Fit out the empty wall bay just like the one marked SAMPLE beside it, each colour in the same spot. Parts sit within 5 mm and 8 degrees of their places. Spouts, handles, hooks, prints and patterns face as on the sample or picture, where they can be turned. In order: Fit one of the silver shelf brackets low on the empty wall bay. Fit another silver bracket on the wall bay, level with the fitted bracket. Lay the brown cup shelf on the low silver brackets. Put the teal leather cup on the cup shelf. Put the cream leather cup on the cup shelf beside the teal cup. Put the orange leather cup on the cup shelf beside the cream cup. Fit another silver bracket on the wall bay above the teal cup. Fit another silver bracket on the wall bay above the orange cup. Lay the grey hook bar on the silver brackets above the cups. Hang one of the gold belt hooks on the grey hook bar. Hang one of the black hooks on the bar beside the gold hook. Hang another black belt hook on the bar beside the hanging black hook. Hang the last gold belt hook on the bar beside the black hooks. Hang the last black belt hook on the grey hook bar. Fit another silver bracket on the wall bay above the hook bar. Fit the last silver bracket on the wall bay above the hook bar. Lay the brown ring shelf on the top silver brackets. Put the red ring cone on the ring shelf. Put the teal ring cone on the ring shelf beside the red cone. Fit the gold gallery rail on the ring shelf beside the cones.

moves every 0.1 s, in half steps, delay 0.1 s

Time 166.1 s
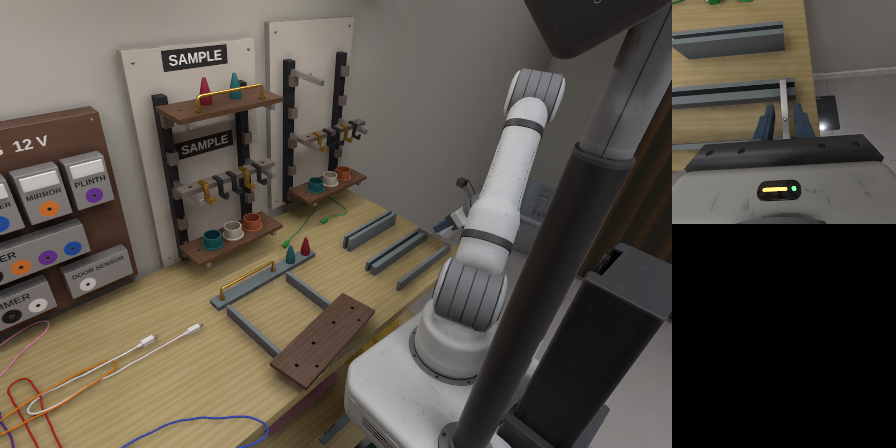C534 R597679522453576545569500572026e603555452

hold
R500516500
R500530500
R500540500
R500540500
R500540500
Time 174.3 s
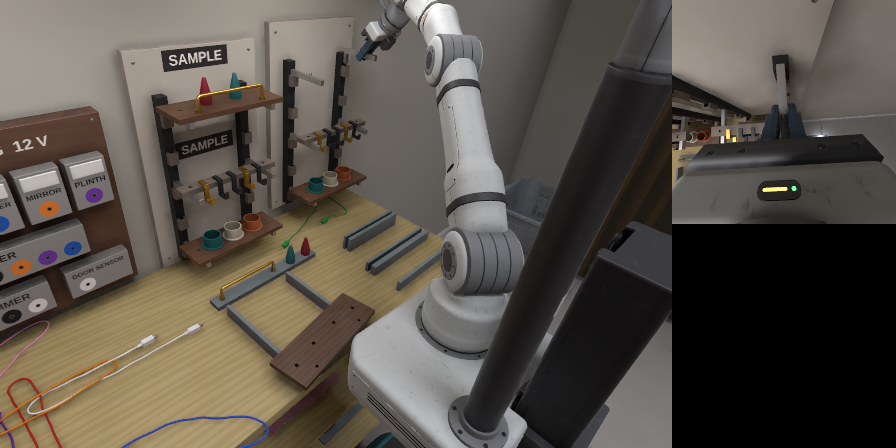C534 R526570583454577545570500572011e564543466

R500518500
R500520500
R503524499
R501522498
R501522498
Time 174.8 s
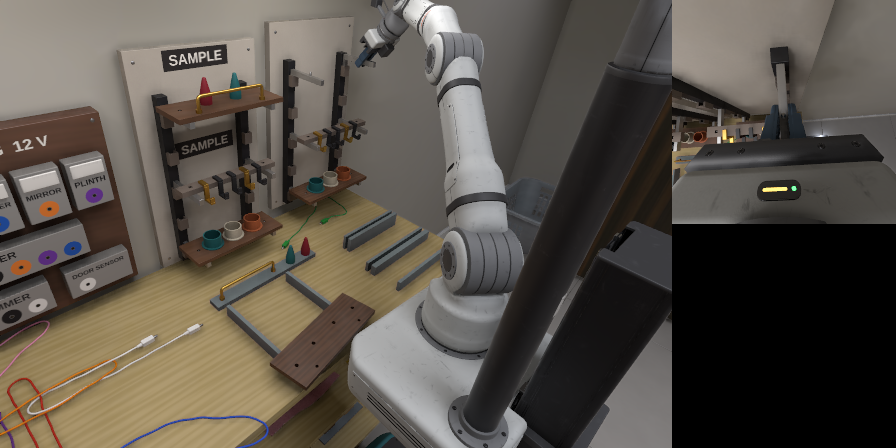C534 R526575583454576545570500572011e564542465

R501520498
R503514499
hold
R501500498
hold
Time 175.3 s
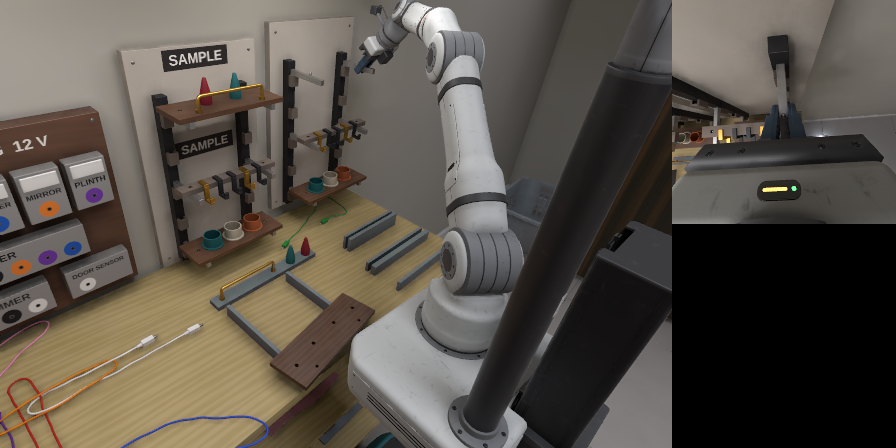C534 R526579583454576545570500572011e564542464

R501500498500498500510
R501500498500498500507
hold
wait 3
R509484491
R518468483
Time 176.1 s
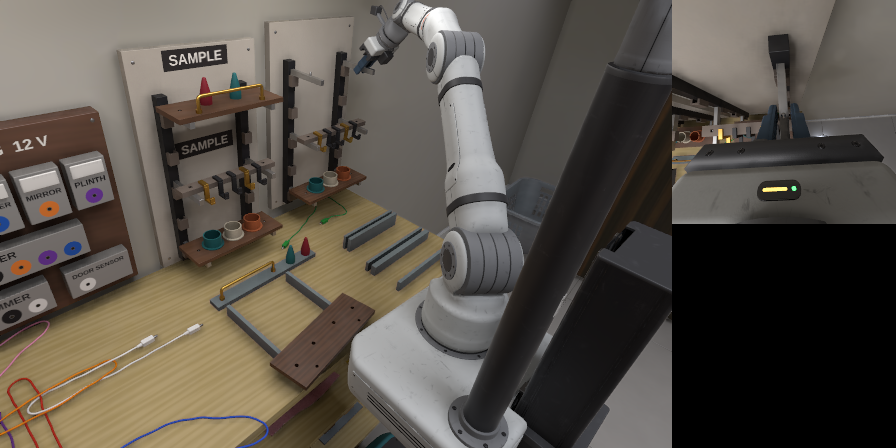C534 R526579583453576545569500572018e564541464

R528456474
R528456470
R523466462499498497500
R515480451500494491540
R504504429501488485540
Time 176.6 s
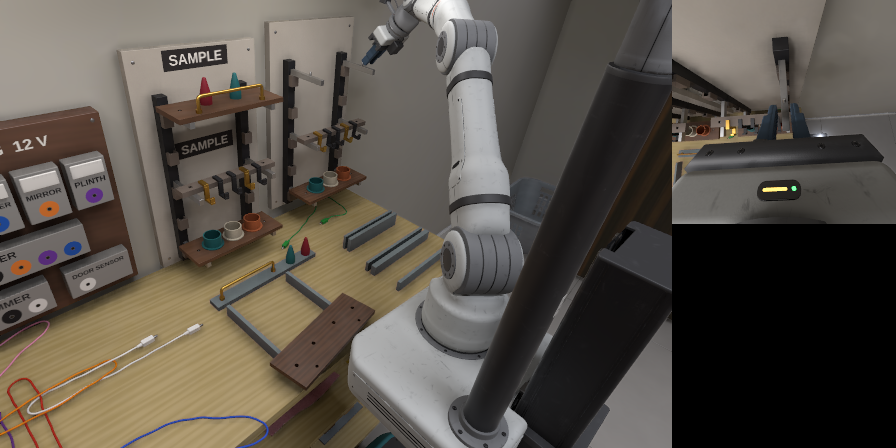C534 R532570575454577544568499573018e567533455

R494526410502482479540
R487542398503480474540
R484546394502478471540
R486550395502478471540
R486552395501476473540
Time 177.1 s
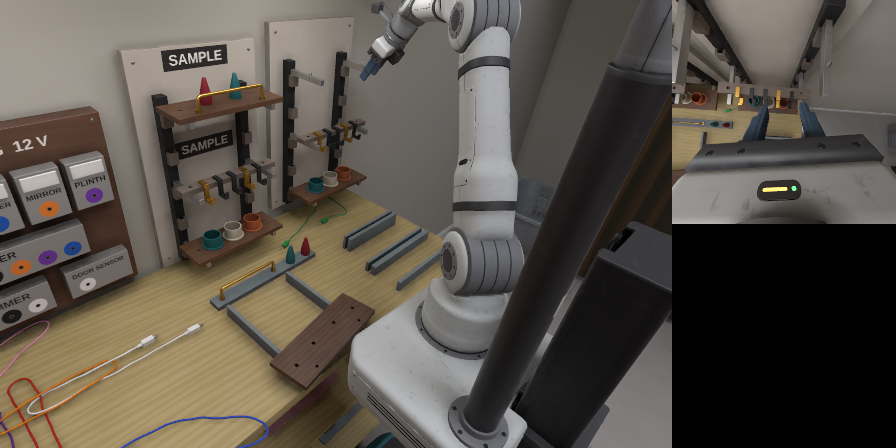C534 R530578551463584540554485583053e565519435

R487556398501478473540
R486558399501478473540
R487560402501478473534
R489562403502476471500
R488564405502478471500
